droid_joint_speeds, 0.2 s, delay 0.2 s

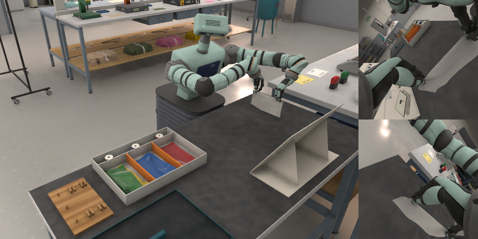R joints 102 39 -61 104 116 -76 22, 440 83 165, 0 0 -100, 4 100 0, 0, tips 11 37 105, 18 44 106, 3 46 104. L joints 95 48 -53 76 140 -96 -15, 587 78 165, 0 0 -100, 4 100 0, 0, tips 13 -36 105, 18 -45 105, 3 -42 105. Torso joints 146. Base. Camera 1323 -1231 856, -66 56 -50, 65 76 0

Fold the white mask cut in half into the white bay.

[-0.03, 0.28, 0.07, 0.40, 0.07, 0.01, 0.12, 1.00, 0.000, 0.000, 0.000, 0.000, 0.000, 0.000, 0.000, 0.000, 0.000, 0.04, -0.01, -0.03, 0.30, -0.12, 0.17, 0.27, 1.00, 0.000, 0.000, 0.000, 0.000, 0.000, 0.000, 0.000, 0.000, 0.000, 0.000, 0.000, 0.000, 0.00]
